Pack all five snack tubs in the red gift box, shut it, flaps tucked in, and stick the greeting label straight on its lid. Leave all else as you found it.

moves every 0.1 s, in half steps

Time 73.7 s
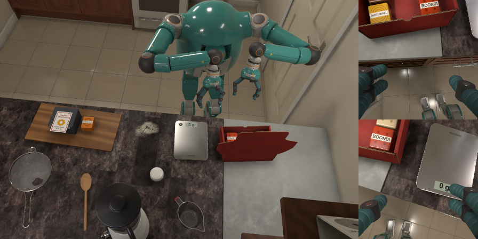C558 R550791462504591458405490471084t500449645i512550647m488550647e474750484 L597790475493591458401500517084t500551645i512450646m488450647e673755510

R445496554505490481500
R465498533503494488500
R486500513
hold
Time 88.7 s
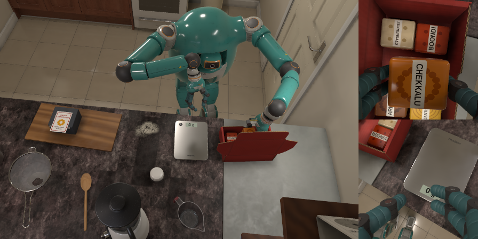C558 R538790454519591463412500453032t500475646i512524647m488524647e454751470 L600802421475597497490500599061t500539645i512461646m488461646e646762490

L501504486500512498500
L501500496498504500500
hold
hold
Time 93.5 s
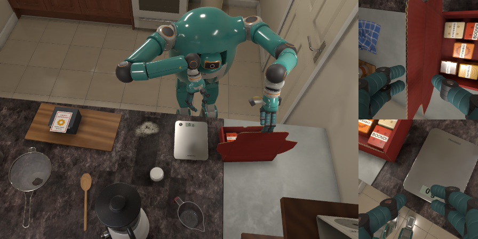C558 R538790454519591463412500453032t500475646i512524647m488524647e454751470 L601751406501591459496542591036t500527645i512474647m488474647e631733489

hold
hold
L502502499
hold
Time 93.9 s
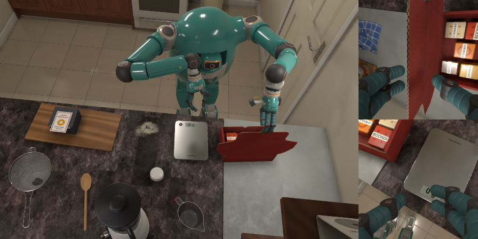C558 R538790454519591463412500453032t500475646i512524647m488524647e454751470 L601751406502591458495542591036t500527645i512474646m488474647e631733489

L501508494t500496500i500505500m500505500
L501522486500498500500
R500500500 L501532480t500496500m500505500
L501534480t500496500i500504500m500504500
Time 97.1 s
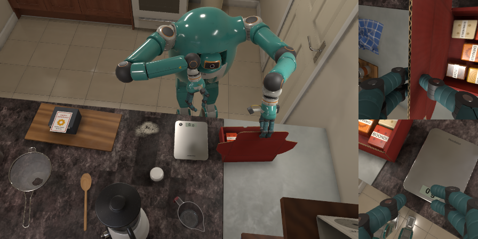C558 R538790454519591463412500453032t500475646i512524647m488524647e454751470 L601759401503588452495548588000t500509645i512493646m488494646e632737488

L501504513467500498500
L501504515465500500500
L499504514465500500500
L499506514463500499500
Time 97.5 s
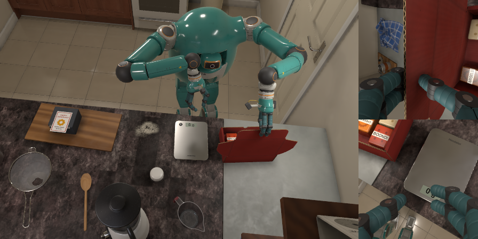C558 R538790454519591463412500453032t500475646i512524647m488524647e454751470 L601759404505572431495569572000t500509644i512492646m488493647e647741493

L496508516463500499500
L498508518464500497500
L498512518462502497500t500486494i500514494m500516493
L498516518461502499500
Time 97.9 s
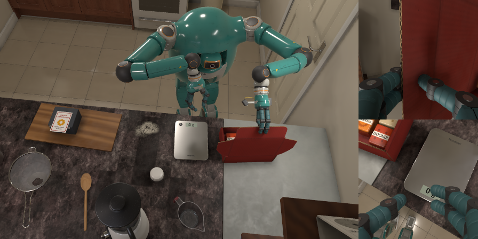C558 R538790454519591463412500453032t500475646i512524647m488524647e454751470 L601761407506549413497587549000t500508644i512491647m488492648e657747498

L498520518463500499500e531532518
L496524516466500498500t500487494i500516492m500517491
L497528514469500499500
L497532512471502499500
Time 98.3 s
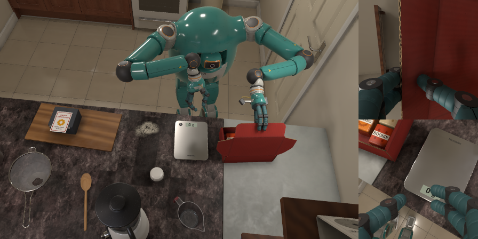C558 R538790454519591463412500453032t500475646i512524647m488524647e454751470 L601763411506526404498597526000t500506643i512490647m488491647e663754501

L496536507474502498500
L497540505478500499500t500490496i500517492m500519491
L498540501482500500500
L496542499486500499500t500494497i500519491m500521490
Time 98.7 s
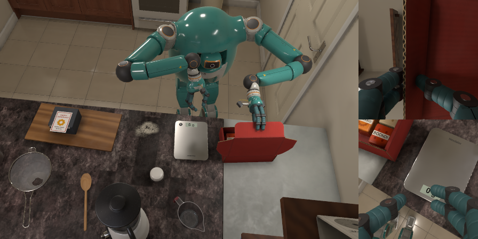C558 R538790454519591463412500453032t500475646i512524647m488524647e454751470 L601768413506508400499600508000t500505643i512490647m488491647e665764502

L497538495490500498500e497530497
L497532495492500498500e497522497
L498528493494500499500t500490496i500515493m500517492e494520499
L496524493496500499500t500491496i500511495m500512494
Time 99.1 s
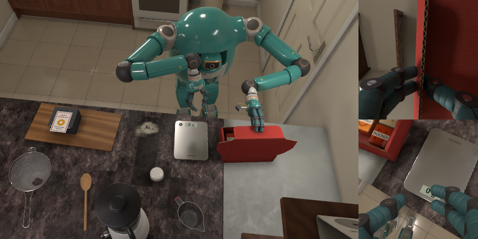C558 R538790454519591463412500453032t500475646i512524647m488524647e454751470 L601772413506500400500600500000t500508644i512493646m488493647e665769502

L495520495498500500500t500496499i500503499m500504499
Lt500500499i500499500m500499500
Lt500502500i500498500m500498500
Lt500503499i500498499m500498499
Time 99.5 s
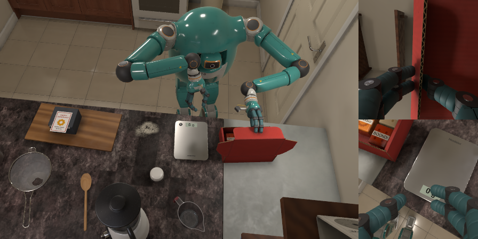C558 R538790454519591463412500453032t500475646i512524647m488524647e454751470 L601774412506499400500600499004t500509644i512488647m488488648e665771502

Lt500505500i500498499m500498499
Lt500509501i500493499m500493499
L501506496t500508501i500494499m500493498
Lt500506501i500495499m500495498
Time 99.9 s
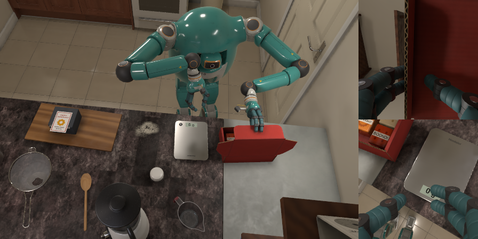C558 R538790454519591463412500453032t500475646i512524647m488524647e454751470 L600774412505499400500600499022t500517645i512479647m488479647e665771502

hold
Li500501499
Lt500501500i500503499m500503499
Li500504499
Li500505499m500505499
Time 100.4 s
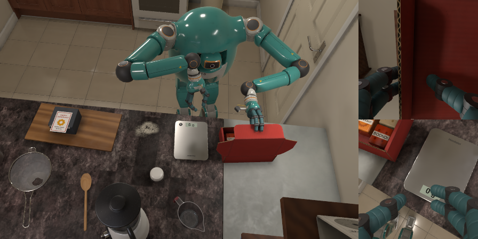C558 R538790454519591463412500453032t500475646i512524647m488524647e454751470 L600774412505499400499600499026t500520645i512477646m488477646e665771502

Li500506500m500505500
R500500498500498498500 L502504500t500505500i500501500m500501500
R502496492499494498500 L501494523506498500500
R504490483495490497500 L501482546513498499500i500500499m500499499
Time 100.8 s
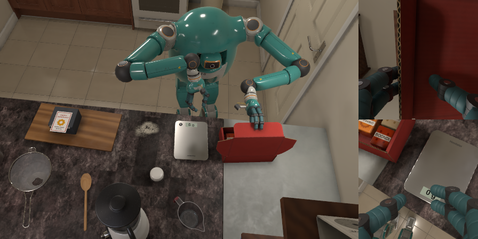C558 R538789453522590462413500451032t500475646i512524647m488524647e453751470 L600772416506502400499600502030t500524645i512477647m488477646e665770503

R508484475493484494500 L506472565520500503500t500502500i500500499e522456518
R511482472494478492500 L514470569525500508500e529448526
R512480468492476492500 L530480545528500513500m500500501e534454537
R513478466490476491500 L545492511529502517500i500499500
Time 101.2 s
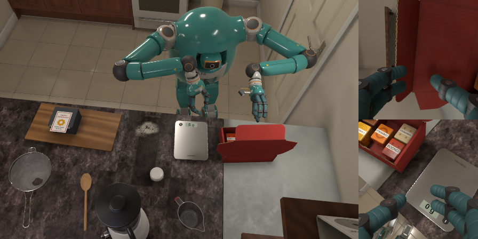C558 R541785446533586462422502437032t500475646i512524647m488524647e450752472 L605768428504520402492598520031t500525645i512477646m488476646e671761509

R513480464492476490500 L550498496530502522500i500499501
R513480464492476490500 L553500495529502524500
R513478466492478492500 L550498496530504522500
R513478466490478491500 L550500498530504522500
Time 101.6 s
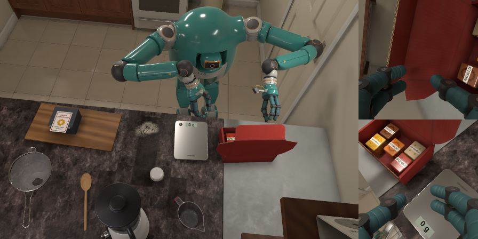C558 R544780439545582464435502424032t500475646i512524647m488524647e448754473 L616768427496542409477588541032t500525645i512476647m488476647e679754520

R513478466490476491500 L550500498529502524500
R513480466492476492500 L550502496530502522500
R513480466492476490500 L553500495530504522500
R513480466492478490500 L550500496527504523500e508480525
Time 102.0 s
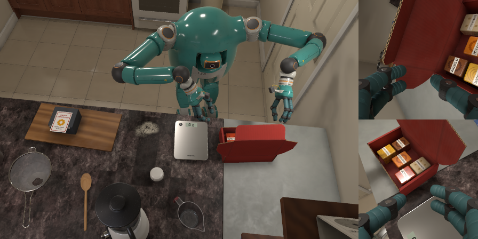C558 R548775431557576468450502413032t500475646i512524647m488524647e448756473 L627768427485558420464572559032t500525645i512476647m488476647e683750528

R513478464492478492500 L550500498529502524500
R513480464492476492500 L550500498530502522500
R513482456490476491500e517510490 L550500496530504522500
R512486445492478492500e522510485 L549502494530504522500
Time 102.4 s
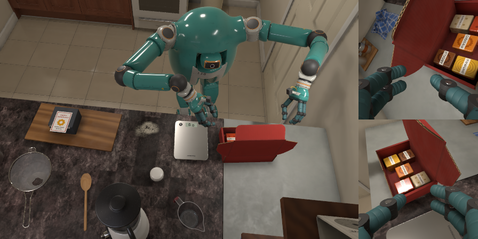C558 R551771422567570475466498406032t500475646i512524647m488524647e451759471 L638767426472571435455550574032t500525645i512476647m488476647e683748530

R510492434494482492500 L548502487529502524500
R510506428495486495500 L545508476528502521500
R506508427 L534506447521502515500
R502516433 L520514420514502512500
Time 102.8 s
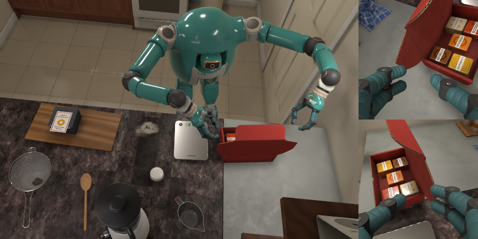C558 R553771407571567479474497403032t500475646i512524647m488524647e460762466 L646769418460576449451529582032t500525645i512476647m488476647e678750520

R500516442498500500500 L504516419507500506500
R500512457 L498514434
R499506479 L497506462
L501502488
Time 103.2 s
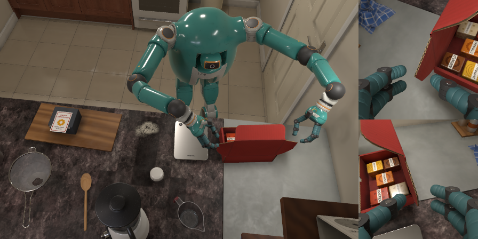C558 R553774399571567479475497403032t500475646i512524647m488524647e465763463 L646771406459576451451527583032t500525645i512476647m488476647e668751506

R500500500
hold
L500502500
hold
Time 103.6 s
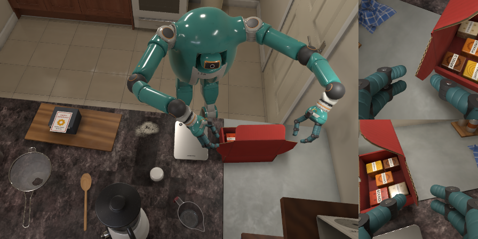C558 R553774399571567479475496403032t500475646i512524647m488524647e465763463 L646771406459576450450527582032t500525645i512476647m488476647e668751506

R508510502t500502500i500498500m500498500 L493508496i500501500m500501500
R520528503500502498500t500507498i500495499m500495499 L481524487t500496499i500504499m500504499
R533542500t500502499i500498499m500498499 L472538481500500502500t500497500i500504500m500503500
R540544497t500507498i500494498m500494498 L471544483t500497499i500503499m500503499e496516493
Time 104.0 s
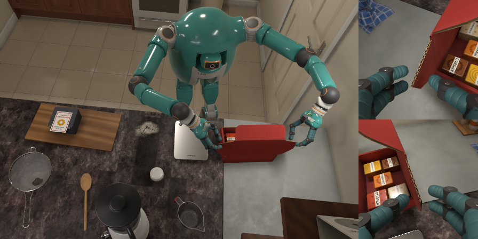C558 R558780399572566478474497404025t500479644i512521646m488521646e467766463 L642777403458576450450527582026t500522645i512479646m488479646e666754504

R532532498t500500501i500499500m500499500 L480534489t500492498i500507498m500507498
R515514499t500503500i500497500m500497500 Lt500499500i500501500m500501500
Rt500498501i500501501m500501501 Lt500495499i500504499m500504499
Rt500498501 Lt500503502i500497501m500497501
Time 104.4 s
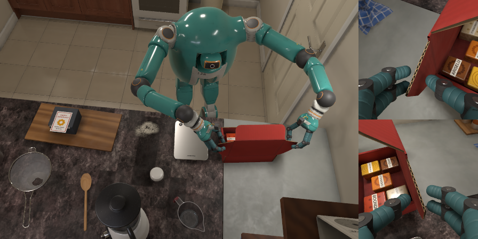C558 R561783399572566478474497404021t500481645i512519646m488519646e469768462 L640780402459576450450527582018t500518644i512483645m488483645e666755504

Rt500503501i500497501m500497501 L500502500t500498501i500503501m500503501
hold
Rt500505500i500495500m500495500 Lt500496500
Rt500506500i500495500m500494500 Lt500496500i500505500m500505500
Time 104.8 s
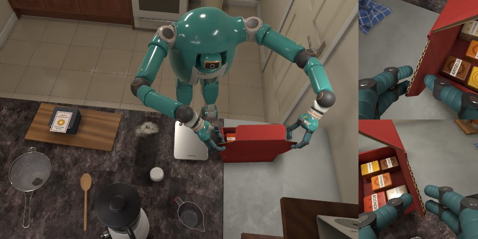C558 R561783399572566478474497404014t500484646i512516647m488516647e469768462 L640780402458576450450527582014t500516645i512485647m488485647e666755504

Rt500505500i500495500m500495500 Lt500496500i500505500m500505500
Rt500505500i500495500m500495500 Lt500496501i500505500m500505500
Rt500505500i500495500m500494500 Lt500496501i500505500m500505500
Rt500505500i500494500m500494500 Lt500496500i500505500m500505500
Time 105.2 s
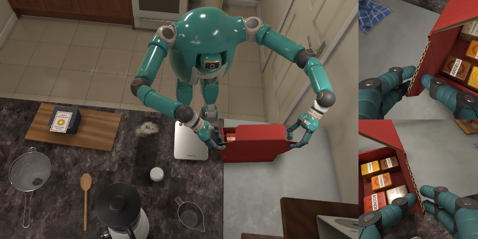C558 R561783399572566478474497404003t500490646i512510647m488511647e469768462 L640780402458576450450527582005t500512646i512491647m488489647e666755504

Rt500501500i500495500m500499500 Lt500501500i500505500m500500499
Rt500502499i500499500m500497499 Lt500496498i500502499m500504498
Rt500507497i500496498m500493497 Lt500490496i500504498m500508497
Rt500513494i500493496m500488495 Lt500485494i500508496m500512496
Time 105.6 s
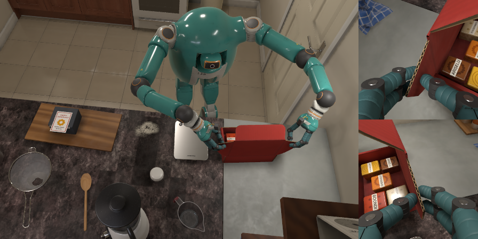C558 R561783399572566478474497404000t500491646i512507646m488510647e469768462 L640780402458576450450527582001t500510645i512494646m488490647e666755504

Rt500516492i500490495m500486494 Lt500485493i500509496m500513495
Li500509495m500514494
Rm500486494 Lt500486493
Ri500490495
Li500509496
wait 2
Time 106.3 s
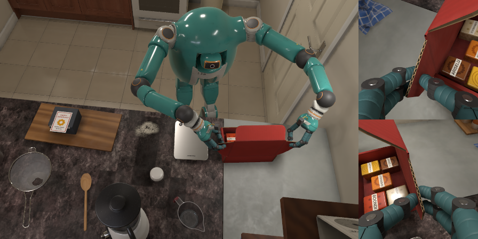C558 R561783399572566478474497404000t500492645i512506646m488509647e469768462 L640780402458576450450527582000t500509645i512495646m488491647e666755504

R499498504500508500500 L501498504501494502500
R500498510500514500500 L500500508501488502500
R501500515500516500500 L499500512501484504500
R501500515500518498500e480490507 L499500514503484505500
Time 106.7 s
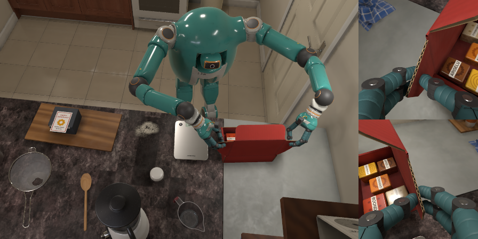C558 R561783401569566472466496406000t500492645i512506646m488509647e466768463 L640780404461576448444525579000t500509645i512495646m488491647e669755506

R502500517500520498500 L496500516502484507500
R503500519500520498500 L496502517502482507500
R505504520502522499500 L493504519502482507500
R507502520500524498500i500492496m500485493 L491502518502482509500
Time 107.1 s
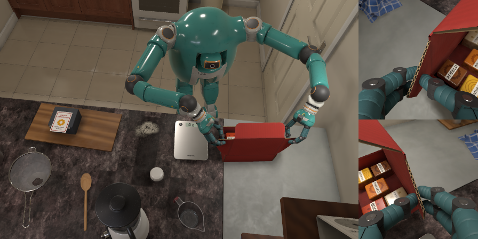C558 R561783404565566462452497413000t500493645i512506646m488510647e463766465 L639781407464575444433521571000t500509645i512495645m488491647e673755511

R509502523500524498500 L489502520501480511500
R513504524501524496500 L486502521501480511500
R515506524501526496500 L483504520501480511500
R517506525500526498500 L483504520501480511500
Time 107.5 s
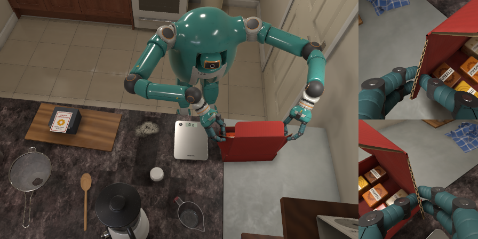C558 R563784409558564450436498423000t500493645i512506646m488510647e462765465 L637781411468573440421514560000t500508645i512495646m488491646e677754516

R519508523499528498500 L481504520500478510500
R519508521499528496500 L479506518500478510500t500488494i500511495
R519510521501526496500 L477506517500480510500
R522510520500526498500 L478508515500480510500m500510496
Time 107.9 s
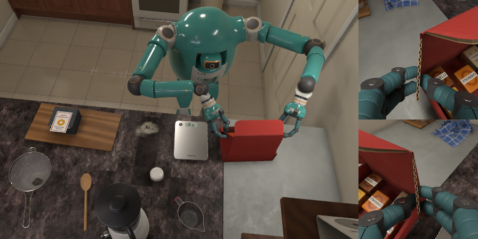C558 R566785413548562438421499438000t500493645i512507646m488508646e466766463 L634782416473571435411508546000t500508645i512493646m488494646e679754521

R523512516499528498500 L478508513500480510500
R523514516499528498500 L476508513498482510500
R521514515498524500500 L478512513498484510500i500513494m500508497e504494509
R519516515498522500500i500489496m500488495 L478514513496486509500
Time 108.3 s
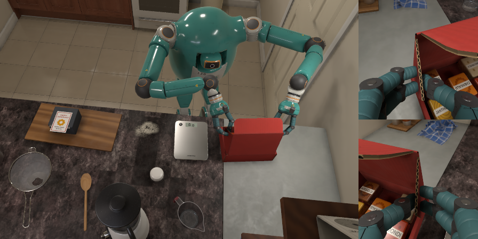C558 R569786417536560428410500456000t500493645i512508645m488508646e476768460 L631783418478567430405502532000t500509645i512492646m488495645e681753523

R515520516496514499500e532530496 L482516516494492507500
R510526517494504499500e516544500 L485522519491498504500t500487494i500512495m500507497
R508528518494498499500e507550504 L487526519489502503500
R506532518492498498500e506558508 L486528521489504503500
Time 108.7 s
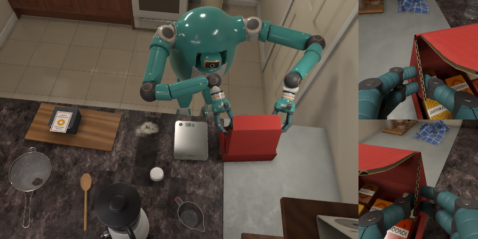C558 R571789421533555423408500461000t500493645i512509646m488507646e480775460 L629786422479561424404500527000t500509645i512491645m488495646e683754528

R506536518492498498500i500489497m500489495e505564512 L488534522486504505500
R502540517492498498500e502566515 L491536520486502505500
R502542517490500498500e501568519 L493538519486502505500
R501540515490500498500i500486495e502568523 L492538517486504505500
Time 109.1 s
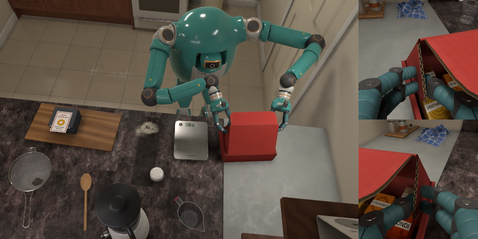C558 R571795426534547419408500461000t500493645i512509646m488508646e480789464 L628793427477551417404500527000t500509645i512491645m488494646e687759535

R500538510492498498500e500566527 L495536513487504503500
R500538508494498499500e499562529 L495536511487502503500
R499536506494500499500e498552526 L496532507489502503500i500515494m500507497
R499534504494500499500t500511495i500490497m500492497e496542524 L497530505491502504500t500490496i500511496m500505498
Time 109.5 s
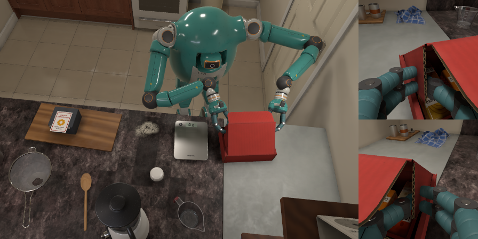C558 R571801429536540416408501461000t500492645i512508646m488507646e480802469 L628799430475542413404500528000t500509645i512492645m488494646e688766539

R500524502t500504498i500497499m500497499e497526514 L497522503493502502500t500497498i500504499m500502499
Rt500499500i500501500m500501500 Lt500501500i500499500m500499500
R499506496t500498500i500503500m500502500 Lt500502500i500497501m500498500
Rt500498499i500504500m500504500 Lt500503500i500496501m500497500
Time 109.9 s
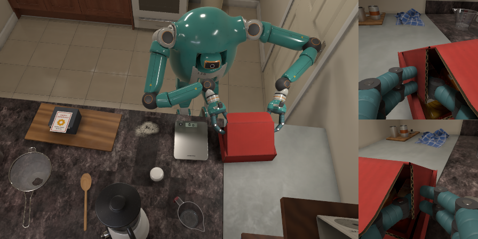C558 R570804429536539415408501461002t500490646i512510646m488509647e479805471 L628801431474539411404500528002t500511646i512490645m488492646e689769541

R500504498t500497499i500504500m500505500 Lt500504500i500496500m500496500
Rt500492500i500507500m500507500 Lt500506500i500492500m500491500
Rt500493500i500506500m500506500 Lt500505500i500492500
Lm500495500
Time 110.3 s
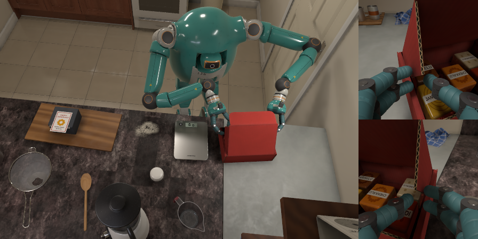C558 R570804429536539415408500461015t500484645i512517646m488515646e479805471 L628801431474539412404500528015t500516646i512483646m488485646e689769541

Ri500500501 Li500500501
hold
hold
hold
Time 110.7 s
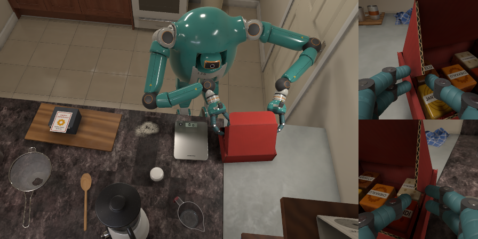C558 R570804429536539415408500461018t500482645i512517647m488517647e479805471 L628801431474539412404500528018t500518646i512482647m488483646e688769541

L500502500i500501500
L500504500
hold
hold
hold
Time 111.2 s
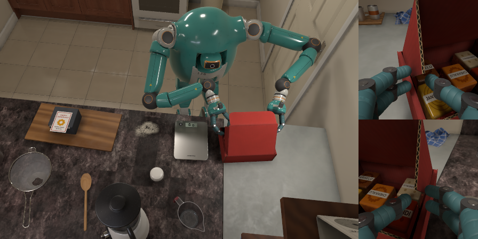C558 R571804429536539415408500461018t500482645i512517647m488517647e479805471 L628802431474539412404500528017t500518646i512483647m488483646e688770541

R490492522t500498500i500502499m500502500e503522513 L509490523t500502500i500498500m500498500
R479482542500498502500e506542526 L519480542502500499500
R465474541507494504500i500502500e490530522 L533474543509506496500t500502500e511444548
R453474525515490508500e471500507 L544476531516512494500e506424543
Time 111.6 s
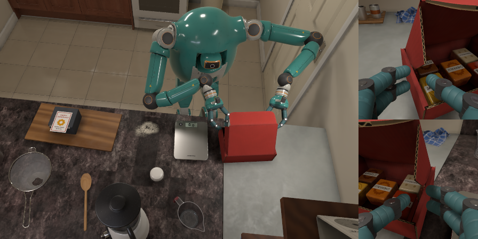C558 R566800436537542417409500459021t500480645i512518646m488518647e479811475 L632798437473542413405500530021t500519646i512481647m488482646e690762548

R453480507517488508500e460480496 L544480515518512494500
R460486496517488508500e460476494 L540484506516512494500
R464484495517488508500e464474495 L539484501516512492500
R468478486517486506500i500499500m500499500e465468493 L537478501517512490500t500507500i500493500m500493500
